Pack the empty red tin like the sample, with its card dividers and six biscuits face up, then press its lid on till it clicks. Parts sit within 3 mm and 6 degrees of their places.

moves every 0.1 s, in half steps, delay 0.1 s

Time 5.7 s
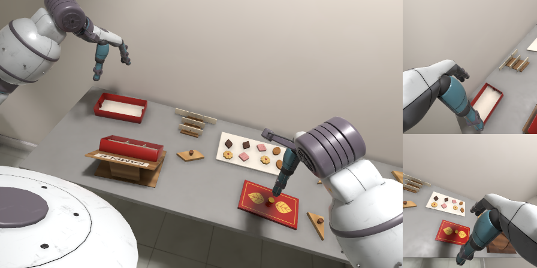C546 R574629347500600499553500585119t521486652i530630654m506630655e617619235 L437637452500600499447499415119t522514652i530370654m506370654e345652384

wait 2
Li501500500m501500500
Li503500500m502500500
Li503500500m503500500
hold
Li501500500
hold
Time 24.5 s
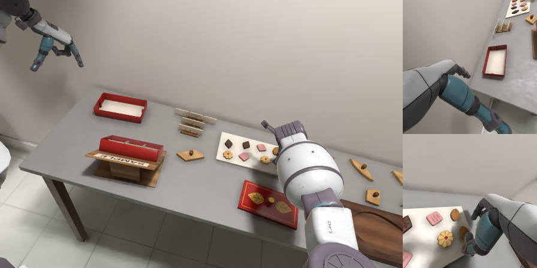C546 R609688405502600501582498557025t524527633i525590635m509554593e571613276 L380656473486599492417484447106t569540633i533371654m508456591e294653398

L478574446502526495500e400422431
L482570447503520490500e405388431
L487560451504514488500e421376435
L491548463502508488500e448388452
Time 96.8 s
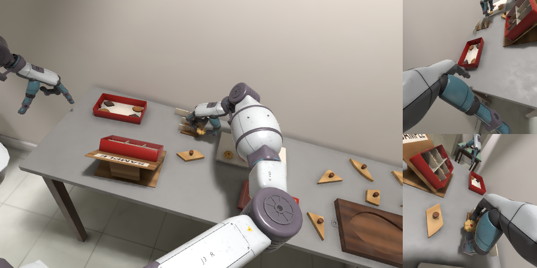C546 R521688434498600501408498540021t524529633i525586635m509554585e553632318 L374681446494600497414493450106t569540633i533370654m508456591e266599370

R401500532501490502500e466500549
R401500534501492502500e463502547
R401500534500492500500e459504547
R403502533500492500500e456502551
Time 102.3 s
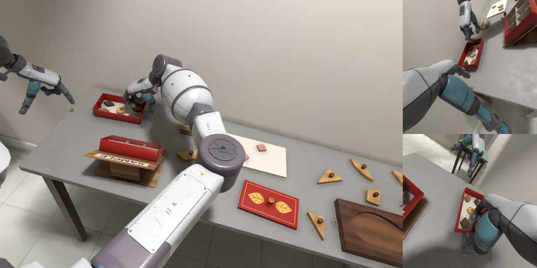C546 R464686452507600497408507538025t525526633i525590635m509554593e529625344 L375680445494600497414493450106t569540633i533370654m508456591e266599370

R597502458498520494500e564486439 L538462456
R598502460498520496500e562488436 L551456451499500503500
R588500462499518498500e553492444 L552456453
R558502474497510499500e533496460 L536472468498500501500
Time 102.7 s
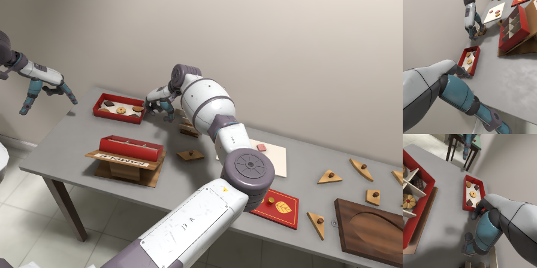C546 R488686441510599494416512553025t525526633i525590635m509554593e546621328 L385671435493600496414492450106t569540633i533370654m508456591e267601372

R531500487498506501500 L522486485498500501500
R519502492 L517492493
R519500494499502498500 L517492493498500501500e504566520
R520500492499504498500 L511492491e506592521
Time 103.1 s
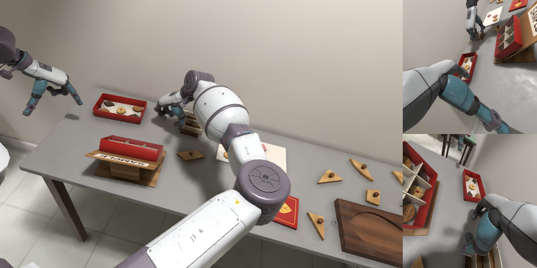C546 R495686438510599492419512557025t525526633i525590635m509554593e549621324 L390667431492600496414491449106t569540633i533370654m508456591e268611376

R522500491500504500500e508498493 L510492492e511620521
R520500492500504500500e511498485 L516490491e524622527
R520502492500504500500e511498485 L520492490e531592528
R524502490500504500500 L521492489
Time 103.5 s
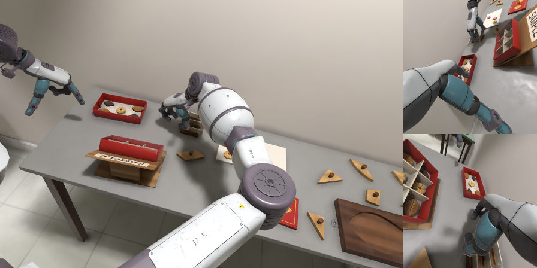C546 R499686436510599492420513559025t525526633i525590635m509554593e551621322 L393665429492600495414491449106t569540633i533370654m508456591e270630380

R536500483501506502500 L532490493499500503500
R551502477501508502500 L548494496
R559504476503508501500e527500461 L559494497
R570506471503508501500e531500448 L567504509
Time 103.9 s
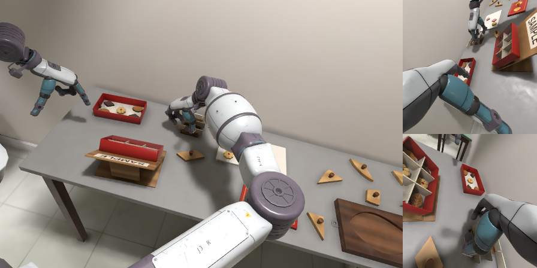C546 R507686432509599492423512563025t525526633i525590635m509554593e555622316 L400664428491599494414490450106t569540633i533370654m508456591e280646388

R586506462503510503500e535508438 L573518531
R597508456504512505500e537514431 L569534547
R600512455505512507500e535518427 L561548559502500499500
R599512457505510507500e529518434 L543556567
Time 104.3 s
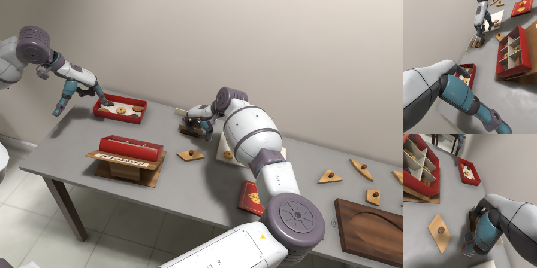C546 R528688423506600495429508570025t525526633i525590635m509554593e564624299 L417669435491599494414489450106t569540633i533370654m508456591e302662400

R597512458505508507500e524520438 L526560569503500497500
R589514459507508506500e522520437 L511558569505500496500
R582514462507508506500e518518443 L504556561505500496500
R567512468505506507500e512516456 L498544548503500497500
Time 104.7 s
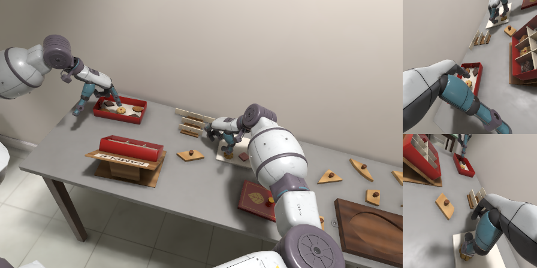C546 R546691416501600499432502574025t525526633i525590635m509554593e568627289 L422680448492600495414491450106t569540633i533370654m508456591e306667401

R547508478504504505500 L495532536503500497500
R526504489 L494520522
R509502496
R502500499
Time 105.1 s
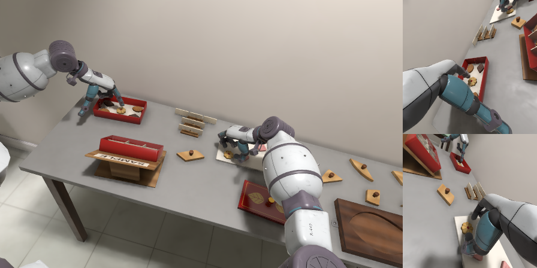C546 R557693411498600502435497576025t525526633i525590635m509554593e570630282 L422687456494600496414493450106t569540633i533370654m508456591e306670400

R500500500
Rt500499500
Ri500501500 L500504500
L500512500
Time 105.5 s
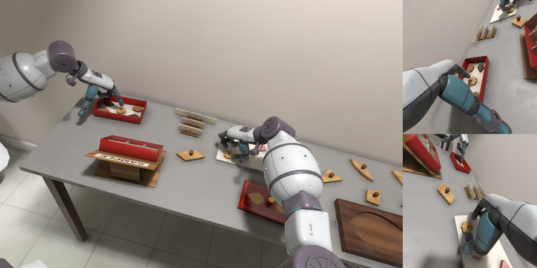C546 R557693410498600502435497576026t525526633i525590635m509554593e570630282 L422687456494600497414494450106t569540633i533370654m508456591e306670400

L502518499
L504522498
L502522499
L500518500
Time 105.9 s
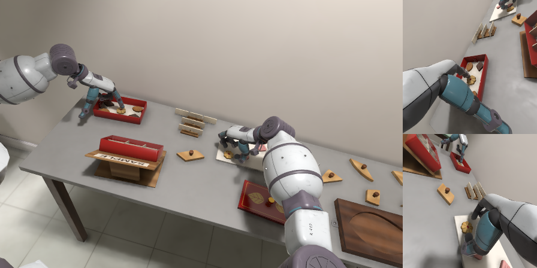C546 R557693411498600502435497576027t525525633i525591635m509554593e570630282 L422691456495600497414494450106t569540633i533370654m508456591e306672398

L500510504
L502504510501498502500
L503502518499496503500
L504502526498494501500
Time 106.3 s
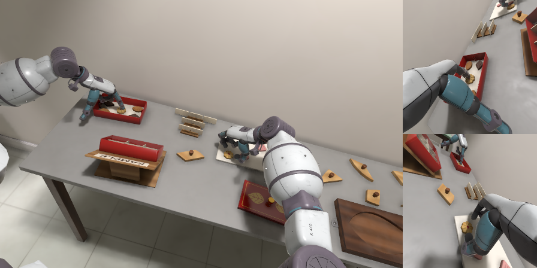C546 R557692410498600502435497576027t525525633i525591635m509554593e570630282 L422693457495600497414494449106t569540633i534370654m508456591e306672398

R500506500 L502504525
R497512499 L501504519501496502500
R497518499 L503502512
R500520500
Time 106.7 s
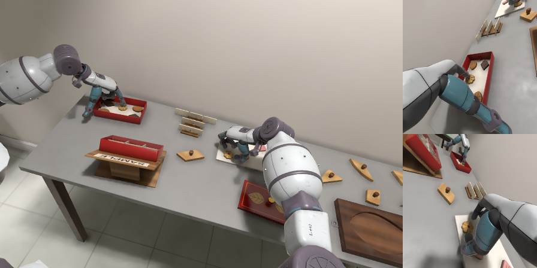C546 R556694410498600502435497576027t525525633i525591635m509554593e570631282 L423693462495600496416494446106t569540633i534370654m508456591e309673400

R500518500 L501498502
R500514500 L500492500
R500510500501502497500 L500492500
R500504500
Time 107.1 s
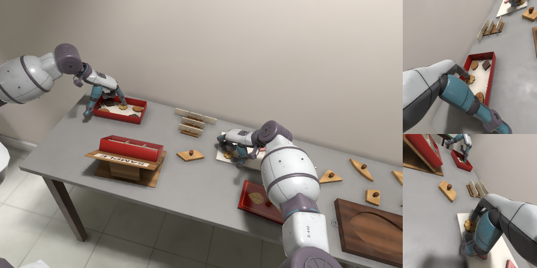C546 R557698410498600502435497576027t525525633i525591635m509554593e570633281 L423692463494600497416493446106t569540633i533370654m508456591e310672401

R500500500500500500500 L500498500
hold
L500500500
hold
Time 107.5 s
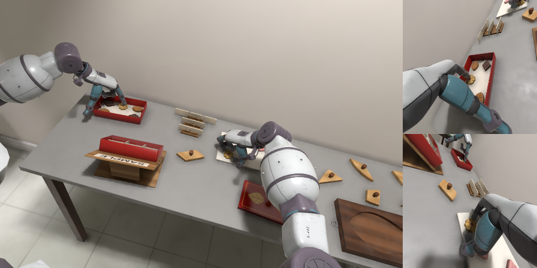C546 R557698410499600502435498576027t525525633i525591635m509554593e570633281 L423691463494600496416493446106t569540633i533370654m508456591e310672401

R500502500
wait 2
Rt500502500i500498500
Rt499505500i500495500
hold
R500502500t500504500i501496500
Ri500496500
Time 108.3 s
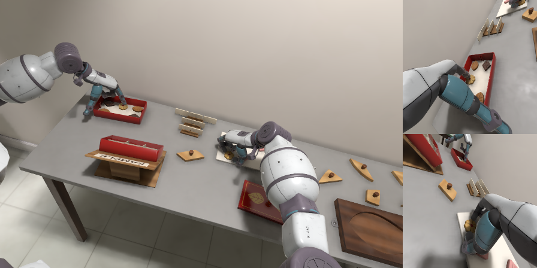C546 R557698410499600502435498576020t524530633i525587635m509554593e570633281 L423691463494600496416493446106t569540633i533370654m508456591e310672401

Rt500502500i500496500
Rt500498500i500499500
R500504500t500499500m500500497
Rt500502500i500498500m500499496
hold
Rm500500496
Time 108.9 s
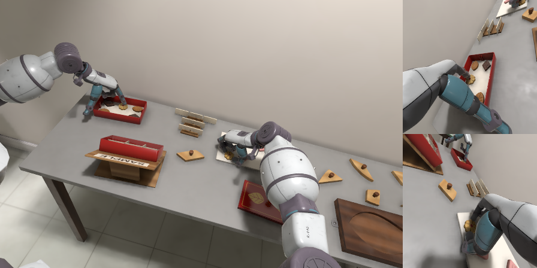C546 R557698410499600502435498576019t524530633i525585635m509554590e570633281 L423691462494600496416493446106t569540633i533370654m508456591e310672401

hold
hold
Rm500501498 L500488500
R500502500 L497474499
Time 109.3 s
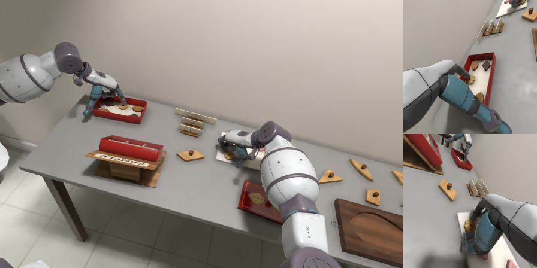C546 R557698410499600502435497576019t524530633i525585635m509554586e570633281 L423691462494600496416493446106t569540633i533370654m508456591e310672401

L480466493
R500500500 L459466484
R500496500 L434474475
R500494500 L413488467
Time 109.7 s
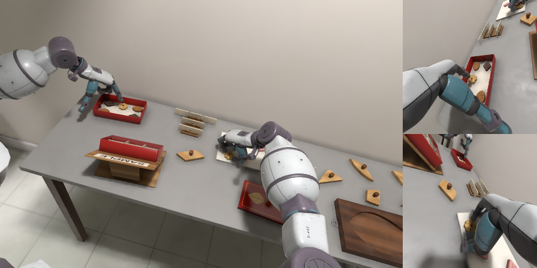C546 R557698410498600502435498576019t524531633i525585635m509555585e570633281 L417684460494600497416493446106t569540633i533370654m508456591e302667398

R500490500t500502499i500497499 L401494463
R500486500 L401494465
R500486500 L423496471
R500490500 L446498479
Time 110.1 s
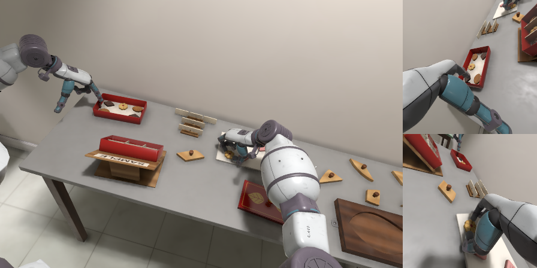C546 R556696410499600502435497576018t524531633i525584635m509555585e570632281 L396682453494600497416494446106t569540633i533370654m508456591e280651386

R502494499 L455498484e444412464
R500492500 L455498484
R500486500 L459496484
R498484501 L469498487e478342477
